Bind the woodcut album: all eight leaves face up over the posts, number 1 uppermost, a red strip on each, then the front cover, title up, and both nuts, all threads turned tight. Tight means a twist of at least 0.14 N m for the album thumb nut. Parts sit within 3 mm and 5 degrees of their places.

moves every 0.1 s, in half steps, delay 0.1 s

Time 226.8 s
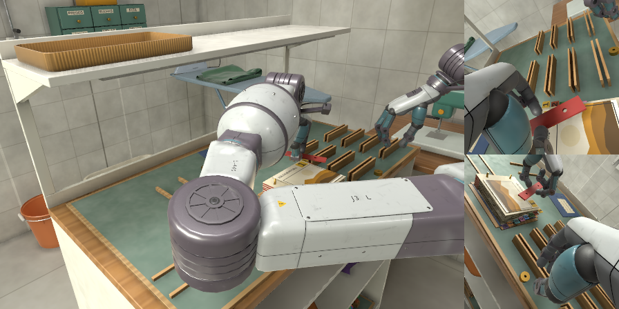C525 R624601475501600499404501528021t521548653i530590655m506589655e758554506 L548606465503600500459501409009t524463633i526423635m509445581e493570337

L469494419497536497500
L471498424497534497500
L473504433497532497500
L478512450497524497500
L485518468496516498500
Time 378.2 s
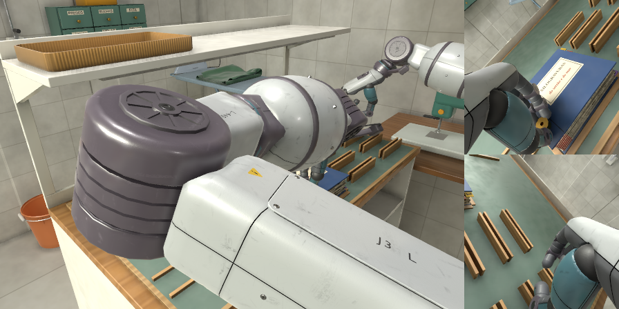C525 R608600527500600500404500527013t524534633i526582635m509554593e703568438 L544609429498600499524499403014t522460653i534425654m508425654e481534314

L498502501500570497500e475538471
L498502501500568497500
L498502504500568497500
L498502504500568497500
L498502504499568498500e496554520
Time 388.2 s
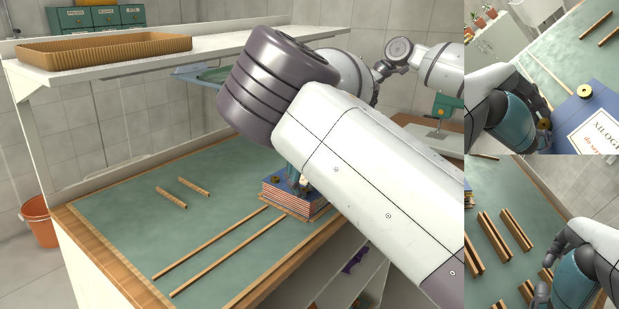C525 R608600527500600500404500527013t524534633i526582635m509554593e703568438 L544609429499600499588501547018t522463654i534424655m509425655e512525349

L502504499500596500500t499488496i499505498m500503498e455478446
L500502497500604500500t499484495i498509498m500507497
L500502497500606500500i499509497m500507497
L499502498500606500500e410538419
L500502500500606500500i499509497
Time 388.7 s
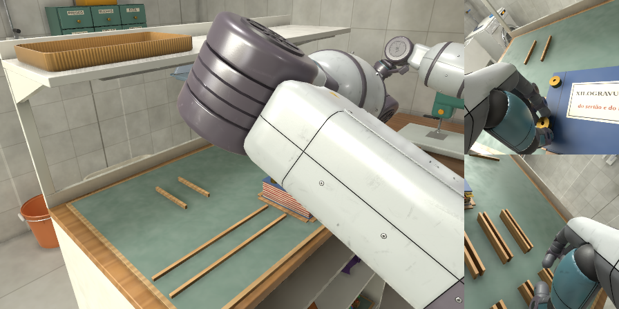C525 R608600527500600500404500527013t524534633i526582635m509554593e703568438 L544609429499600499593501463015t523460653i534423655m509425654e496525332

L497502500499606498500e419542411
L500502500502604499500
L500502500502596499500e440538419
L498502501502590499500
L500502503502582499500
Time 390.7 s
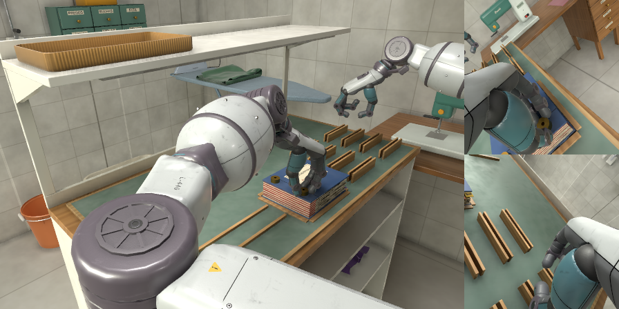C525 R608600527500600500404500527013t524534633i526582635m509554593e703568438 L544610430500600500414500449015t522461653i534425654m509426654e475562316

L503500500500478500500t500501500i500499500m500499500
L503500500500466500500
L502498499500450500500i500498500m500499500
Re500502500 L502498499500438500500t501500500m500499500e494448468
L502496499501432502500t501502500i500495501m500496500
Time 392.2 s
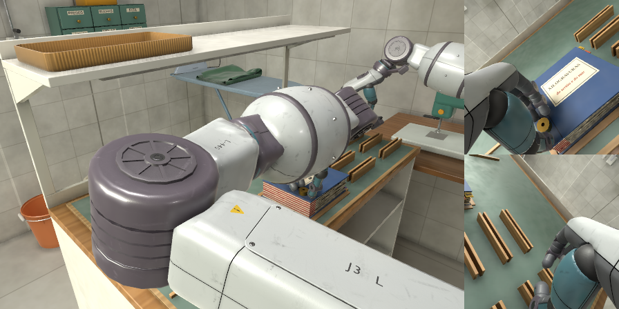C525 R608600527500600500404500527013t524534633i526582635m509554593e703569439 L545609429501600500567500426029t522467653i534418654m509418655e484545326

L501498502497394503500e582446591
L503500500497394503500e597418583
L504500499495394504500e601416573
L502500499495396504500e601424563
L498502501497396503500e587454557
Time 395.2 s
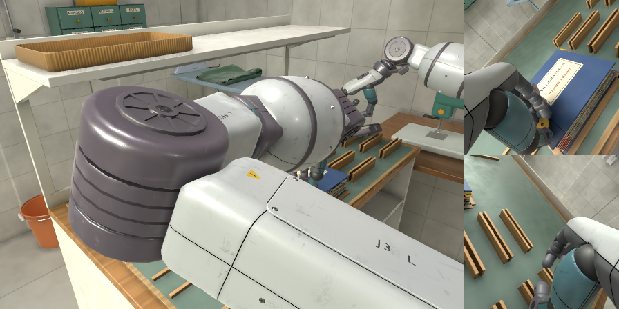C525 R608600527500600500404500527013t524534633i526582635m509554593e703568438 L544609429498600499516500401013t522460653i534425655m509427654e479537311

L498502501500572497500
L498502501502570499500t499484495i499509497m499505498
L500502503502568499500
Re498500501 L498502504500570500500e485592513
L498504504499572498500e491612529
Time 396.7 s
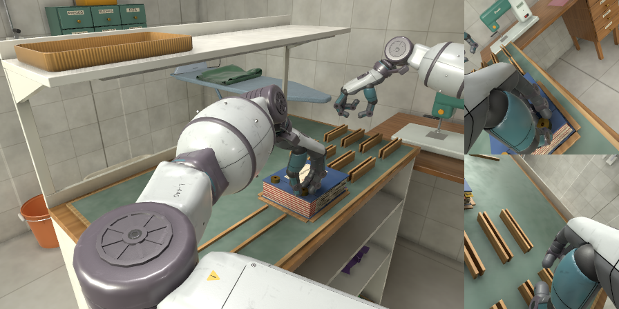C525 R608600527500600500404500527013t524534633i526582635m509554593e703568438 L544609429500600500414500450013t522460653i535426654m508427654e475565317

L501502502500478500500t500501500i500499500m500500499e494482484
L501500502500466500500m500499500
L501498502501450502500t501500500i500498500m500499500
L500498500501436502500t501500500m500499500
L502498499500430500500t501501500i500497500m500497500e495444470
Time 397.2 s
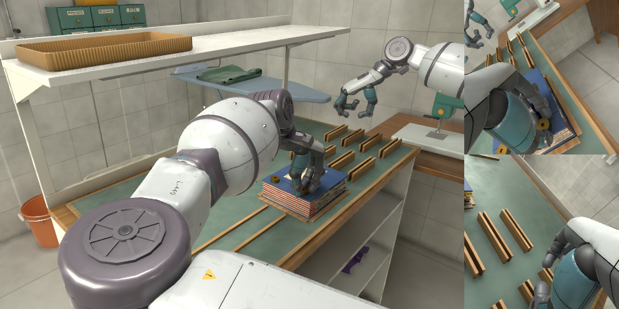C525 R608600527500600500404500527013t524534633i526582635m509554593e703568438 L544609430499600500434499425017t521463653i535425654m508426654e473558311

L503498497502428499500t501504499i500493500m500493500
L503496497503430500500t500505499i499492500m500493500
L502498499501430502500t500503500i499495501e507474505
L502498499500426500500i499499500
L502500499500420500500t500499501m501500501
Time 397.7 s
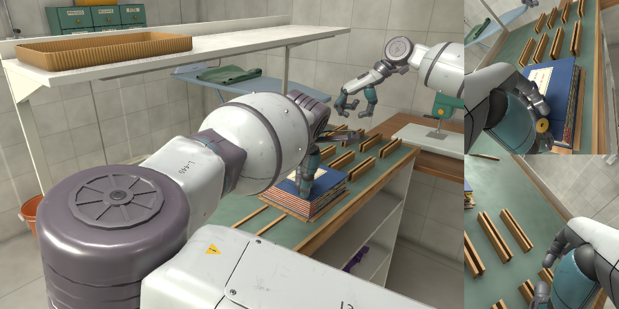C525 R608600527500600500404500527013t524534633i526582635m509554593e703568438 L544609429500600499486499401029t522467653i534417654m508418654e474549309

L502498499501414502500t500499500m501500501e532462549
L503498500500408503500
L503498500500402503500e553466581
L503500500498398501500e562468589
L501500502497394503500
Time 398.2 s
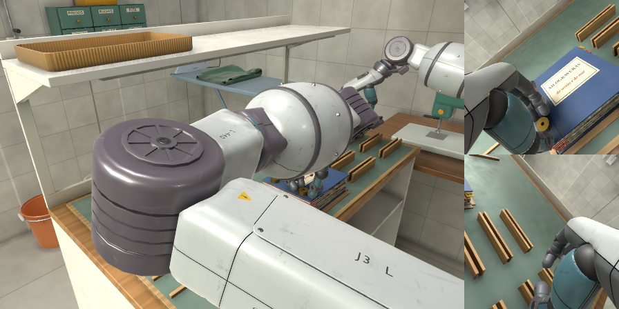C525 R608600527500600500404500527013t524534633i526582635m509554593e703568438 L545609429501600500569500427028t522466653i533418654m509418655e485540326

L501502502497394503500e576476593
L503502500495396504500e588446582
L503500497495396504500e600422572
L503500497495394504500e602422562
L500500500497394503500e581464556
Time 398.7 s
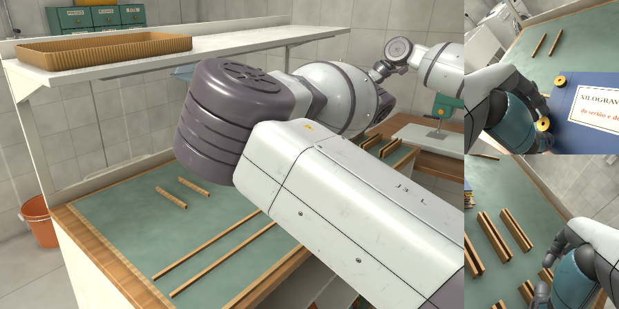C525 R608600527500600500404500527013t524534633i526582635m509554593e703568438 L545609429500600500599500514028t522466653i533418654m509418655e507527346

L498502501497414503500
L498504501497454500500
L500502500497486500500
hold
hold
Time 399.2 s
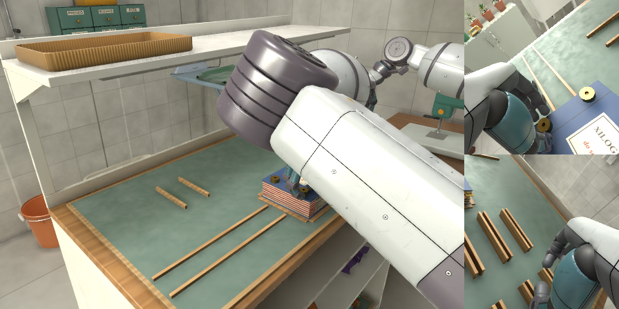C525 R608600527500600500404500527013t524534633i526582635m509554593e703568438 L544609429499600500580501560029t521467653i533418654m509418655e513528351

L500502500499506498500t500497500i500502500m500504500
L500502500499514498500t500494500i500505500m500506500
L499502498500524500500t500491500i500509500
L500502497498536501500t499495500i500504500m500506500e491484484
L500502497498554501500t499499500i500499500m500505500
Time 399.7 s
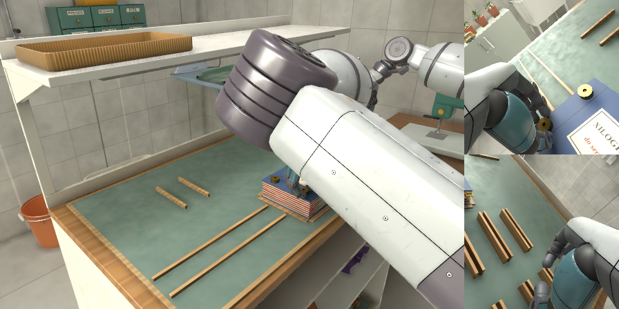C525 R608600527500600500404500527013t524534633i526582635m509554593e703568438 L544609429499600500587501550019t522463654i534423655m509423655e511526349

L502502499500568500500t499495498i500501499m500503499
L502502499500576500500t499489496i499505498m499503497e465484457
L502502499500578500500t499484495i499509497m499505496
L502502499500578500500t499486496i499508498e457490447
L499500498500576500500m500506498
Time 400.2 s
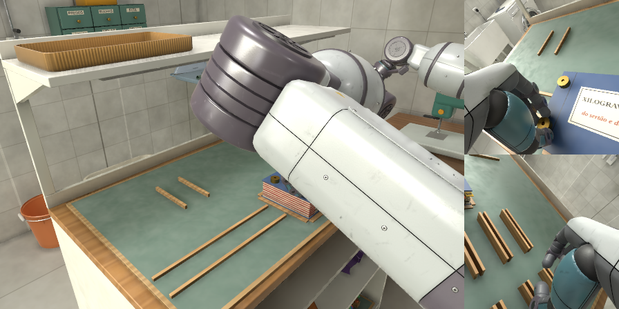C525 R608600527500600500404500527013t524534633i526582635m509554593e703568438 L544609429499600499600501496014t523459652i534423654m509426653e505523341

L499500498500576500500
L500500500500578500500e445512437
L500500500500578497500i498508497m500505498
L500502500500576497500e446518433
L501502502502576499500
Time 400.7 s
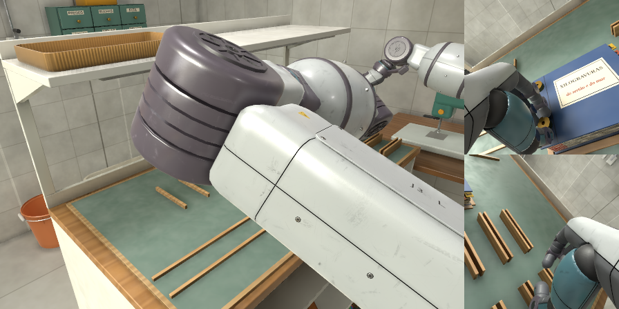C525 R608600527500600500404500527013t524534633i526582635m509554593e703568438 L544609428499600499569500428014t525459653i533423654m508428653e489525322

L503500503502574499500
L503500503502556499500t497487496i499511497m500501500e466528458
L504502505502538499500
L505502503500528497500
L505502503500526497500t495487496m501498501
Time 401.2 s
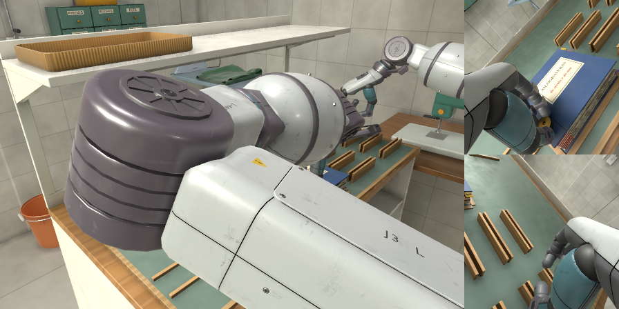C525 R608600527500600500404500527013t524534633i526582635m509554593e703568438 L543609429498600500528500404012t525459653i534422654m508432652e482530313

L505502503502526499500e491508487
L501500502500498500500
hold
hold
Lt494487496i498511497m501497502
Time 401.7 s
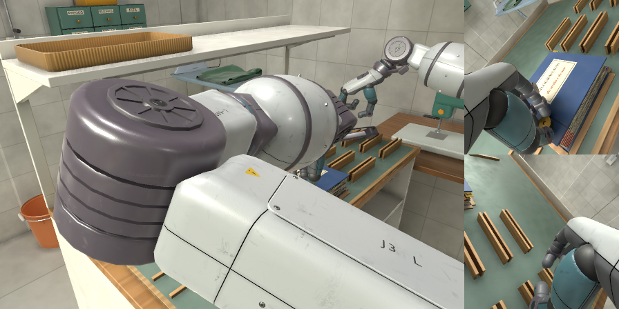C525 R609600527500600500404500527013t524534633i526582635m509554593e703568438 L543609429498600499520500402012t525459653i534422654m508432652e481531312

hold
Lt494485495i498512496m501498501
L505504506500502497500t496475491i497518494m500503499
L508506509t497469487i497521492m500506497
L509506508500506497500t498467486i497521492
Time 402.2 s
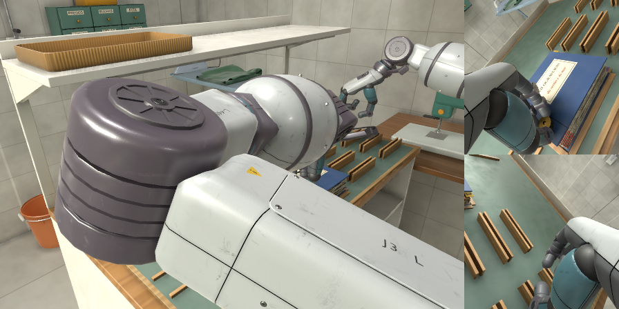C525 R608600527500600500404500527013t524534633i526582635m509554593e703568438 L543609429499600500519500402011t524459653i534423654m508432652e481531311

L509506508500510497500
L508506506500512497500t497467486
L508506506500516497500
L508506506500514497500t502467486i496518494m500510495
L509506508500510497500
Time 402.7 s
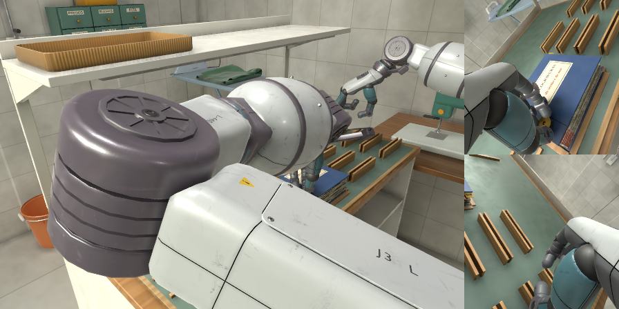C525 R608600527500600500404500527013t524534633i526582635m509554593e702568438 L543609429499600500511500401010t524458652i535424654m508432652e479533310

L503502503500496500500
hold
hold
hold
hold
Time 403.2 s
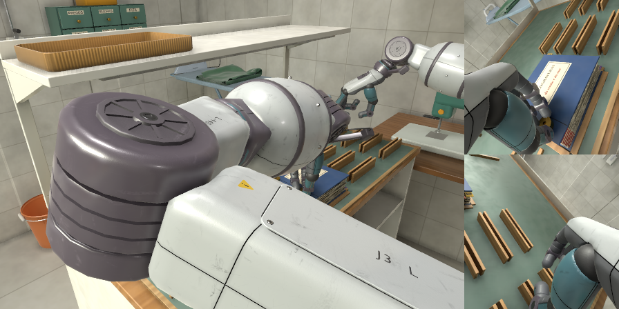C525 R608600527500600500404500527013t524534633i526582635m509554593e703568438 L543609429499600500510500400010t525458652i534423655m508433652e479534310

L504502505t500481494i498511497m500505497
Lt500498500i500501500m500501500
Lt500501500i500499500m500499500
L503500503
Lt500500499i500499500m500498500
Li500499499m500497500
Lt500503500i500495500m500494501
Lt498507500i499493500m501485502
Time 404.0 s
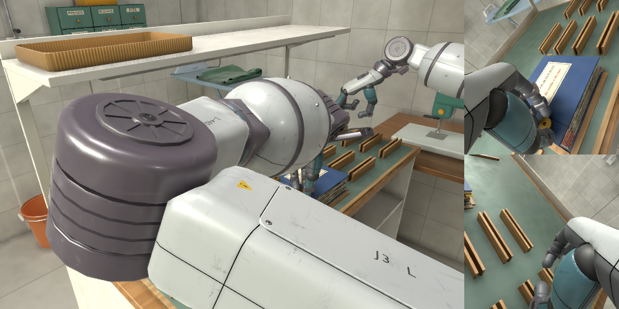C525 R608600527500600500404500527013t524534633i526582635m509554593e703568438 L543609429499600500510500400015t525462653i535422655m508431652e479534310

Lt497510500i499492500m501480502
Lt497506500i499496499m501486501
Li500499500m501495501
L500500500t499501500i500499500
L500496500t500502500i500498500m500500501
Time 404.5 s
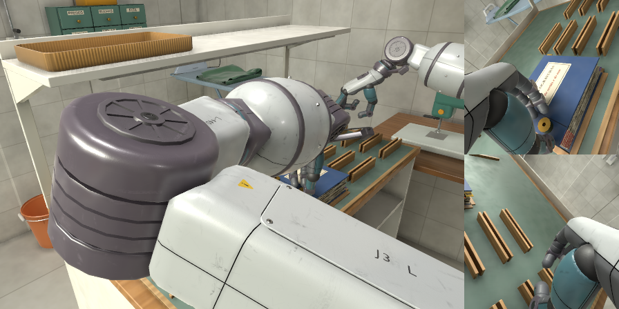C525 R608600527500600500404500527013t524534633i526582635m509554593e703568438 L544609429500600500510500401037t522470653i534414654m509412654e479534310

L500488500i500498500m500499500
L496476498500502500500
L489470496500506500500
L474470488500512500500e491496471
L457476482500520500500e480504453
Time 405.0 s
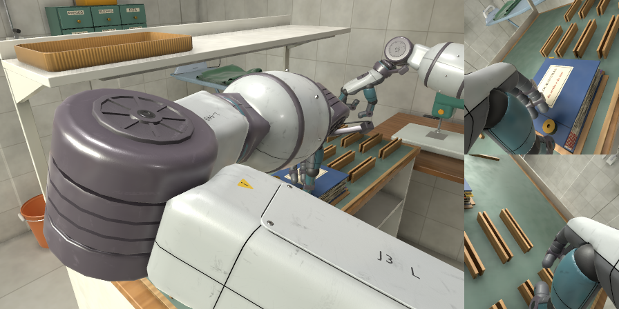C525 R608600527500600500404500527013t524534633i526582635m509554593e703568438 L543605429499600500508500400040t522472653i534412655m509412655e479533308

L437488473500528500500e471522440
L424498468500532500500e466534431
L419504465499536498500e468542433
L417502466499536498500
L417504466499538498500
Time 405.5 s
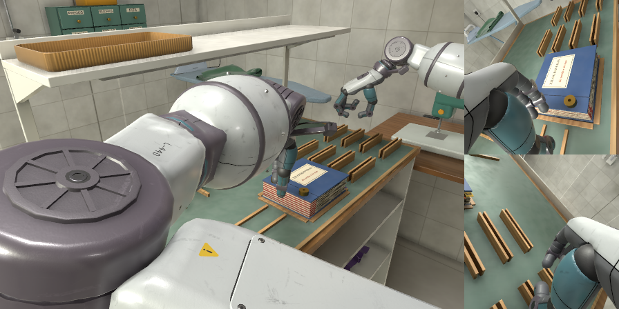C525 R608600527500600500404500527013t524534633i526582635m509554593e703568438 L524602421499600500479500402040t522472653i534412655m509412655e470541290

L420504466500536500500
L428504470500534500500e487534467
L438504475500530500500
L454502481498520501500
L474504488497512500500
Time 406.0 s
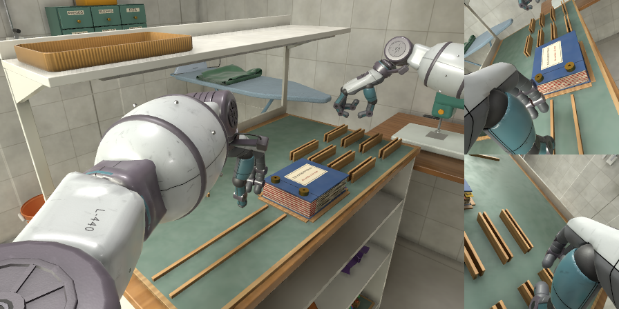C525 R608600527500600500404500527013t524534633i526582635m509554593e703568438 L506603413500600501451501413040t522472653i534412655m509412655e466551280

L489500496
hold
L500500500
hold
hold
hold
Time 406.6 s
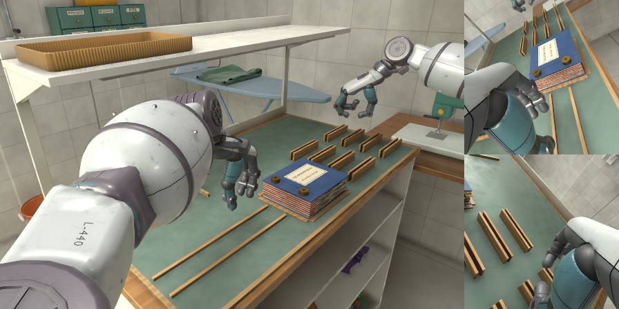C525 R608600527500600500404500527013t524534633i526582635m509554593e703568438 L503603412500600500448500415040t522472653i534412655m509412655e466551280

L499500498
hold
hold
hold
hold
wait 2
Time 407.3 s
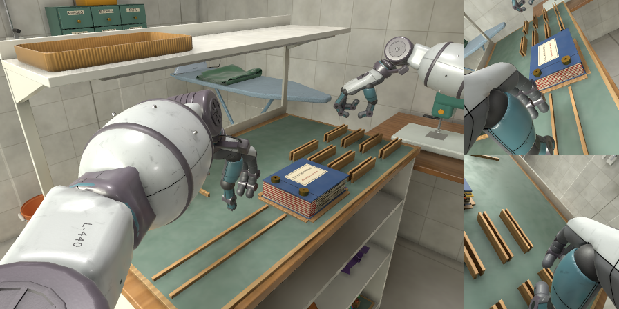C525 R608600527500600500404500527013t524534633i526582635m509554593e703568438 L503603412500600500448500415040t522472653i534412655m509412655e466552280

hold
hold
hold
hold
hold
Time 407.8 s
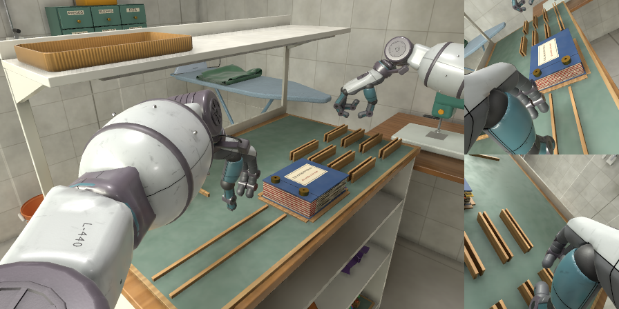C525 R608600527500600500404500527013t524534633i526582635m509554593e703568438 L503603412500600500448500415040t522472653i534412655m509412655e466552280

done
